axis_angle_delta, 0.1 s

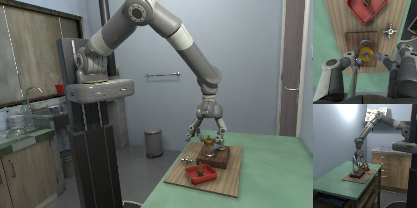R 473 340 127, -1 0 -100, -94 -34 1, 40, tips 0 -28 176, 30 95 177, 0 35 178, -30 95 176. Base. Camera 980 -363 473, -77 61 -20, 63 77 -8

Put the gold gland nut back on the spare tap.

position: 0.0 -0.2 -0.1; rotation: 0.00 0.00 -1.00 16.0; gripper: 2.5; thumb: 0.0 0.9 -0.2; index: 0.0 0.1 -0.1; middle: 0.0 -1.2 -0.2; ring: 0.0 0.0 0.0
base: 0.0 0.0 0.0
